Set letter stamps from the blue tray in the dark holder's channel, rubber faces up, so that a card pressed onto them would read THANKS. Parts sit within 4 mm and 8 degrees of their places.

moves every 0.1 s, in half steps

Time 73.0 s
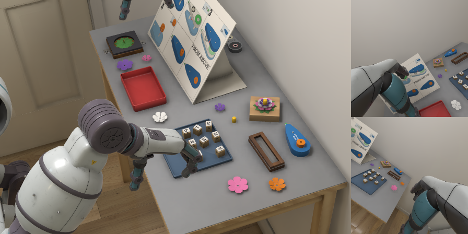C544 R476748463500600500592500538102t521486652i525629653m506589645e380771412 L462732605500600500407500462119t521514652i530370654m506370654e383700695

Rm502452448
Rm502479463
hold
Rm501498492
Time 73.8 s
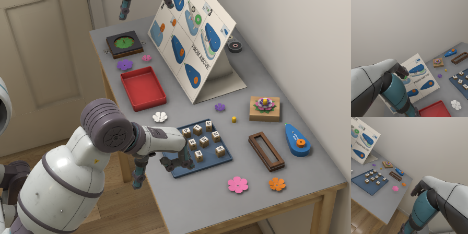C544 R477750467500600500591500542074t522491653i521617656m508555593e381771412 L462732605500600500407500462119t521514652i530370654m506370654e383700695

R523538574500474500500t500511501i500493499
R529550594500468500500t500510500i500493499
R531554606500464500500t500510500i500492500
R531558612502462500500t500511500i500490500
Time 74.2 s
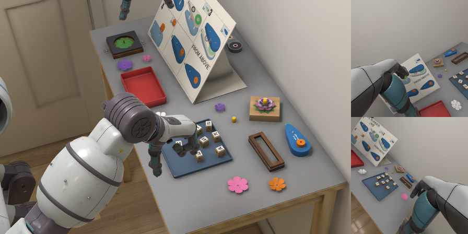C544 R482760486499600499578501562056t522504653i522607655m508555593e385766413 L462732605500600500407500462119t521514652i530370654m506370654e383700695

R531558614502462500500t500511500i500489500
R531558612502462498500t500511500i500489500
R531558612502462498500t500510500i500489500
R531558612504462500500t500510500i501489500
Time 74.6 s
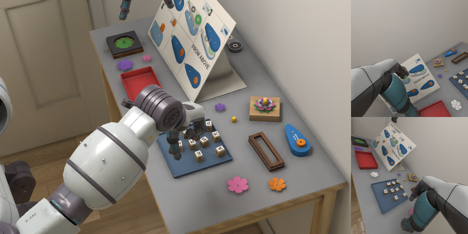C544 R489772509500600499559501581036t522517653i522594655m508555593e394755416 L462732605500600500407500462119t521514652i530370654m506370654e383700695

R531558612504462500500t500509500i501489500
R531558612502460498500t500510500i501495500
R533558612502462498500t500510500i500495500e579440553
R533556614502462498500t500499500i500498500
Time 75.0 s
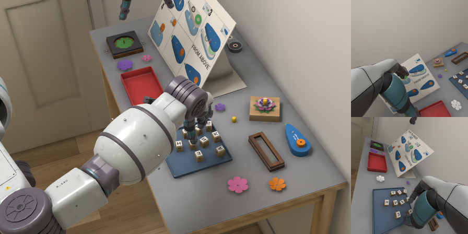C544 R495783532500600499535501594021t521529654i523585655m508555593e409740425 L462732605500600500407500462119t521514652i530370654m506370654e383700695

R533560614502462500500t501508498i502487498m500500498
R531554606502464500500t500501500i500499500m500499500
R527548592502468498500t500504500i500501500m500500501
R521536572502476498500t500501500i500501500m500500501
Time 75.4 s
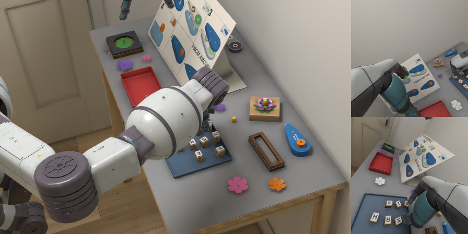C544 R501794553500600499511501599017t522531653i523582654m508554593e427731441 L462733605500600500407500462119t521514652i530370654m506370654e383700695

R515526552502482498500t501514497i502486497m500500497
R508516530502490498500t499501500i499501500m500499500
R504508514502494500500t500505500i500498500m500500499
R502502506502498500500t499494502i498509502m500500502
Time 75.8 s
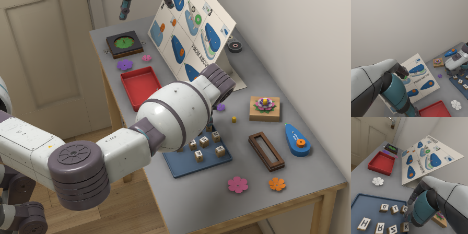C544 R503797559500600500503500600009t522537653i524578654m508554592e433730448 L462732605500600500407500462119t521514652i530370654m506370654e383700695

hold
hold
hold
hold
R498508506500496500500t500501500i500499500
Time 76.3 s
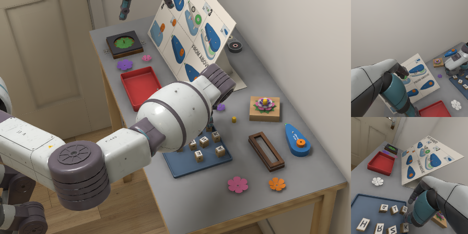C544 R503797559500600500504500600015t521533654i523583655m509554593e433730448 L462733605500600500407500462119t521514652i530370654m506370654e383700695

R498518510500492500500
R498524508
R500526502
R500524500
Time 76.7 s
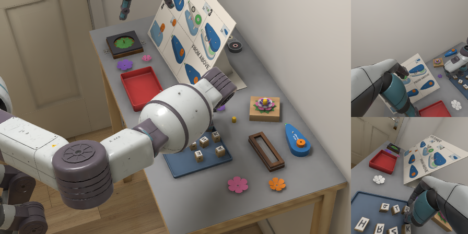C544 R502802560500600500500500600013t521534654i523582655m509554593e434731449 L462733605500600500407500462119t521514652i530370654m506370654e383700695

R500520500
R500514500
R500512500
R500508500
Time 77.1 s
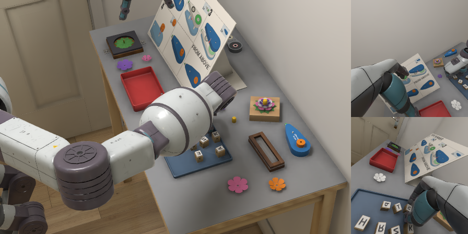C544 R503805560500600500500500600013t521534654i523582655m509554593e435732449 L462733605500600500407500462119t521514652i530370654m506370654e383700695

hold
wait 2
Rt500505500i500496500
Rt500506500i501494500
Rt500506500i501494500
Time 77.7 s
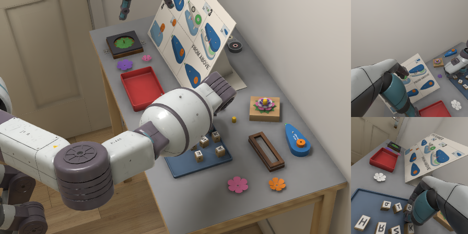C544 R502805560500600500500500600008t521537654i523579655m509554593e435732449 L462733605500600500407500462119t521514652i530370654m506370654e383700695

Rt500503500
Rt501506498i501495498m500500499
Rt501511497i501490497m500500496
Rt501515495i502486495
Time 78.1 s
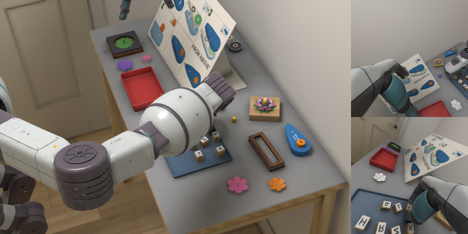C544 R502805560500600500500500600006t522539653i524577655m509554592e435732449 L462733605500600500407500462119t521514652i530370654m506370654e383700695

Rm500500496
R500498500i502485496m500500496
R500492500t502514496i502486496m500500496
R500482500m500500496
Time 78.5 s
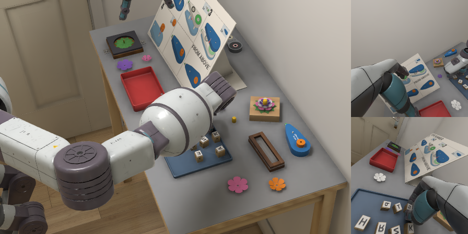C544 R502805560500600500500500600005t521540653i524577655m509554586e435732449 L462733605500600500407500462119t521514652i530370654m506370654e383700695

R500472500
R500468500m500500496
R500466500
R506470498498506500500m500500496
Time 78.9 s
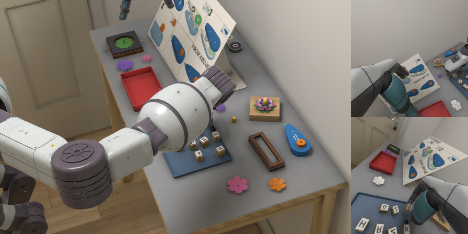C544 R502799560500600500500500600005t521540653i524577655m509555582e434730449 L462732605500600500407500462119t521514652i530370654m506370654e383700695

R518476494496516500500
R538482488494534500500m500501498
R556486479492552502500
R572486473488566502500e502470514
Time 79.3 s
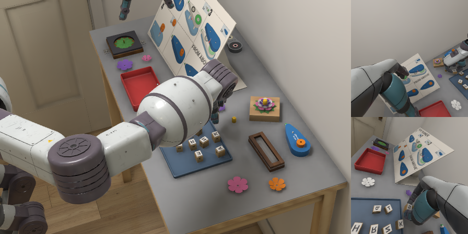C544 R510795558499600496523504597006t521540653i524577655m509555579e433726450 L462733605500600500407500462119t521514652i530370654m506370654e383700695

R582492469486574504500e506460524
R586498467486580504500
R588500467488580506500
R584500469488576506500
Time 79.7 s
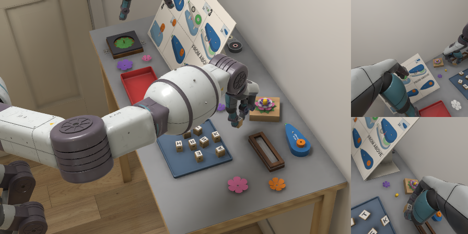C544 R526794551489599490569515571006t521540653i524577655m509556579e436717457 L462733605500600500407500462119t521514652i530370654m506370654e383700695

R576500471490568506500
R560498477492554504500
R542498482494540504500
R526498490496524502500
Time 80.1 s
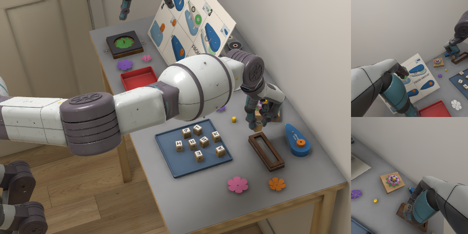C544 R539793546480598491590522537006t521540653i524577655m509556579e440711467 L462733605500600500407500462119t521514652i530370654m506370654e383700695

R514498494498512500500
R506502498
R502504498498502498500
R500506500
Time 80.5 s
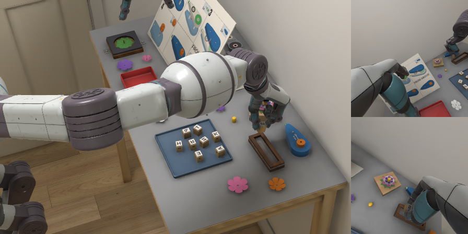C544 R541794545479597492592522532006t521540653i524577655m509556579e441710469 L462732605500600500407500462119t521514652i530370654m506370654e383700695

hold
hold
hold
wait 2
R496506496502500500500
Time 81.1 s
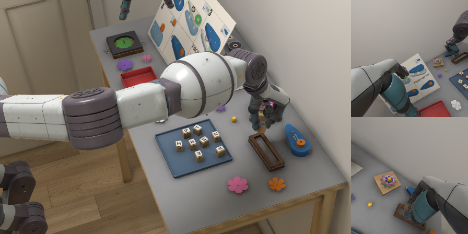C544 R541794545480598491592522531006t521540653i524577655m509556579e441710469 L462733605500600500407500462119t521514652i530370654m506370654e383700695

R492514494502502498500
R492522494502502498500
R496522498
R500522500
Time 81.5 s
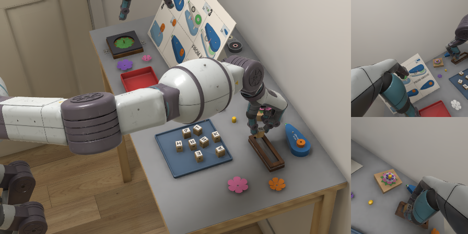C544 R539798544481598493593521531006t521540653i524577655m509556579e440711467 L462732605500600500407500462119t521514652i530370654m506370654e383700695

R500518502
R500514500
R500510500
R504506502
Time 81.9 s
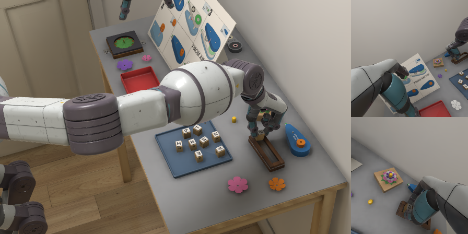C544 R539801544480598493593521531006t521540653i524577655m509556579e441712468 L462732605500600500407500462119t521514652i530370654m506370654e383700695

R506504506500500498500
R500502504504500488500
R490502500510500476500
R484502496514500468500
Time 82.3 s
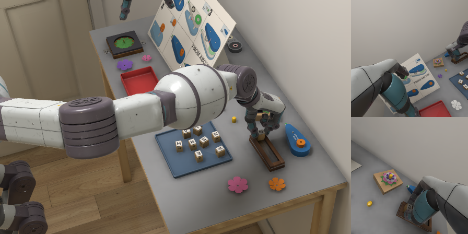C544 R539802545491600497595509531006t521540653i524577655m509556579e439712465 L462733605500600500407500462119t521514652i530370654m506370654e383700695

R484502496514500470500
R488506498508500482500
R494510500504500494500
R498510502t503514496m500500499
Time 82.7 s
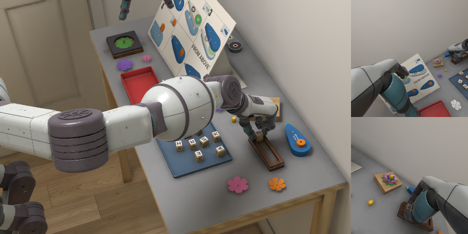C544 R538803545503600502595497531006t521540653i524577655m509556579e434713457 L462733605500600500407500462119t521514652i530370654m506370654e383700695

R498508500500500500500
hold
R500502500
hold
hold
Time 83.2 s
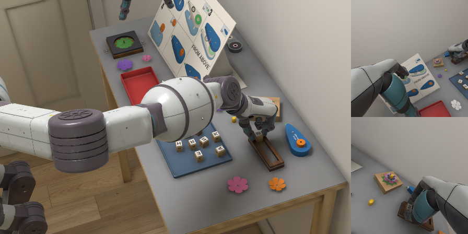C544 R538803545503600502595497531006t521540653i524577655m509556578e435713457 L462732605500600500407500462119t521514652i530370654m506370654e383700695

Rt503510498i502489497
Rt501503499i501496499
Rt500499500i500501500
hold
Rt500499500i500501500
Ri500501500
Rt500497500i499503500
Rt500495500i499505500m500499503
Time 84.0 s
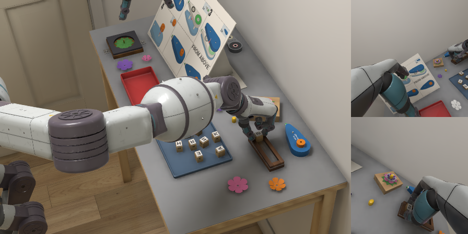C544 R538803545503600502595497531009t521537653i523579655m509556578e434713457 L462732605500600500407500462119t521514652i530370654m506370654e383700695

Ri499506500m500499504
Ri500503500m500499509
R500498500m500499507
R500492500i500499500m500500504
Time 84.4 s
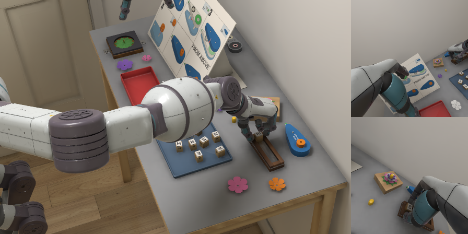C544 R538803545503600502595497531015t521533653i523584655m509554586e435713457 L462733605500600500407500462119t521514652i530370654m506370654e383700695

R500484500m500500503
R500474500m500500503
R498470500500502500500
R492476502500510500500m500500503
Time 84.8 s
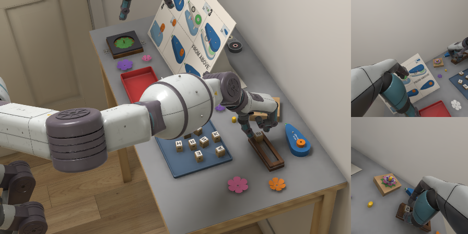C544 R538799545503600502595497531015t521533653i523583655m509554590e433712456 L462733605500600500407500462119t521514652i530370654m506370654e383700695

R484486504500524502500m500500503
R470492506500544502500
R458494508500560502500m500501501
R448494511498572502500
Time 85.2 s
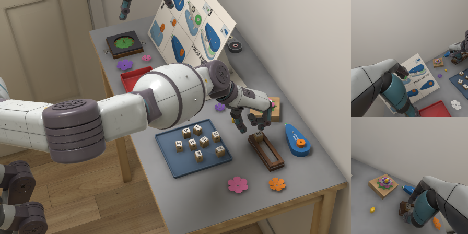C544 R532797546502600502600498503015t521533653i523583655m509554592e433706459 L462733605500600500407500462119t521514652i530370654m506370654e383700695

R446496513498578502500
R444500513498580502500
R444502511498582504500
R444504511498582504500e529482572
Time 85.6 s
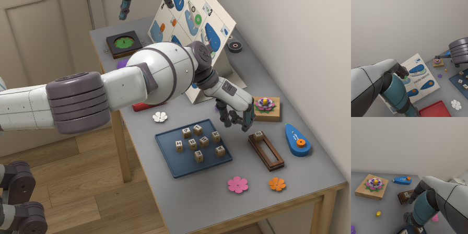C544 R521796548502600501586499449015t521533653i523583655m509554592e436698472 L462732605500600500407500462119t521514652i530370654m506370654e383700695

R444508511498580504500e535508560
R450512509498572504500e539530544
R458512506498562504500e534534534
R468510506498548504500e524522528
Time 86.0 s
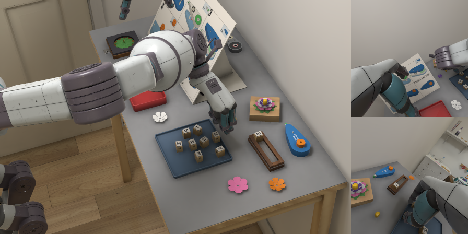C544 R511798549502600501550500413015t521533653i523583655m509554592e442702480 L462732605500600500407500462119t521514652i530370654m506370654e383700695

R476506504498532504500
R486502504500518504500
R494502500500510502500
R498502500
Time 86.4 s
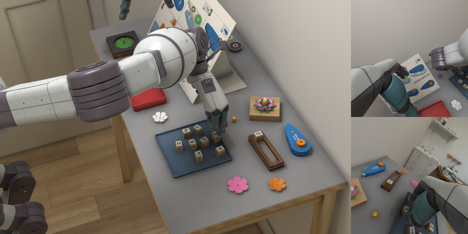C544 R507798550500600501535501406015t521533653i523583655m509554592e444703483 L461732605500600500407500462119t521514652i530370654m506370654e383700695

hold
hold
hold
hold
R500506496498498500500
